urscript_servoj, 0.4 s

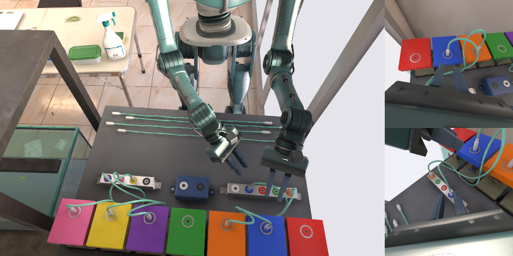R joints 27 -8 -18 78 26 -62 -35, 588 36 138, 51 57 -65, 77 -64 4, 22. L joints 38 -8 -3 71 6 -62 -22, 690 104 188, 71 -24 -66, -41 -91 -11, 22. Torso joints 481. Base. Camera 907 -117 881, -53 1 -85, 3 100 -1
servoj([0.4694, -0.1339, -0.3111, 1.3543, 0.4549, -1.0778, -0.6069]) # right
rq_move(203) # right
servoj([0.6624, -0.1368, -0.0568, 1.2352, 0.1134, -1.0803, -0.3849]) # left
rq_move(203) # left
set_torso([0.481])
set_base([0.000, 0.000, 0.0000])

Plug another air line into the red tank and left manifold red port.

servoj([0.5115, 0.0032, -0.3108, 1.5920, 0.4478, -1.5259, -0.5870]) # right
servoj([0.6214, -0.0647, -0.1519, 1.4555, 0.1151, -1.4501, -0.5053]) # left
